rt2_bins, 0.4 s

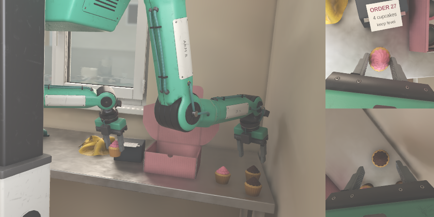R 586 -435 881, 32 -11 -94, -30 -95 0, 77. L 408 54 870, 35 -1 -94, -1 -100 1, 50. Base. Camera -540 -558 1187, 91 40 -14, 41 -91 7

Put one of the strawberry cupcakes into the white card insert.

0 128 128 128 128 128 128 78 178 83 161 128 129 145 141 128 128 128
